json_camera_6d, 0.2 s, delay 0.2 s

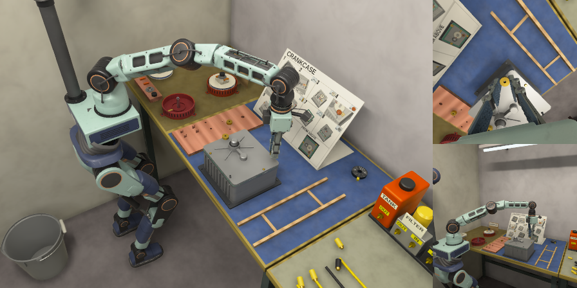R 197 20 1288, 0 72 69, 1 69 -72, 23. Base. Camera 1061, 0 -72 -70
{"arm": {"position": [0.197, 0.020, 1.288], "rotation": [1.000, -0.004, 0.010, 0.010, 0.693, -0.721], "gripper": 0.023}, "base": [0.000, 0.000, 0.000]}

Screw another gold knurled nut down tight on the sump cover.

{"arm": {"position": [0.194, 0.028, 1.295], "rotation": [1.000, -0.002, 0.009, 0.008, 0.691, -0.723], "gripper": 0.013}, "base": [0.000, 0.000, 0.000]}
